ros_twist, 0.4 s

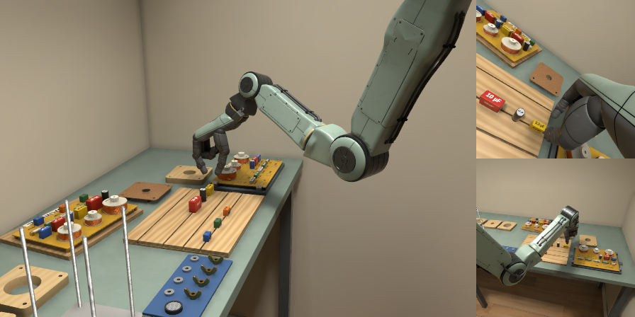R 631 -180 84, 0 0 -100, 100 5 0, 9, tips 20 36 149, 21 76 150, 8 52 89, -13 49 79. Camera 57 906 503, 39 -87 -30, -91 -41 -1

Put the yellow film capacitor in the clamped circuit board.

twist: {linear: {x: -0.001, y: 0.002, z: -0.005}, angular: {x: 0.00, y: 0.00, z: 0.00}}
gripper: {position: 0.009}
thumb: {thumb_x: 0.000, thumb_y: 0.000, thumb_z: 0.000}
index: {index_x: 0.000, index_y: 0.000, index_z: 0.000}
middle: {middle_x: 0.000, middle_y: 0.000, middle_z: 0.000}
ring: {ring_x: 0.000, ring_y: 0.000, ring_z: 0.000}
